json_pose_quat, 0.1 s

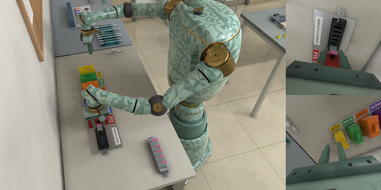R 535 -360 180, 0 0 -100, 26 97 0, 24. L 582 137 81, -1 2 -100, 100 -1 -1, 35. Base. Camera 591 909 1039, -21 -67 -71, -96 29 0
{"right": {"position": [0.535, -0.360, 0.180], "rotation": [0.001, -0.129, -0.992, -0.001], "gripper": 0.024}, "left": {"position": [0.582, 0.137, 0.081], "rotation": [0.010, -0.709, -0.705, -0.003], "gripper": 0.035}, "base": [0.000, 0.000, 0.000]}

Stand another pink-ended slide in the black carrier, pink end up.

{"left": {"position": [0.583, 0.137, 0.086], "rotation": [0.009, -0.709, -0.705, -0.003]}}
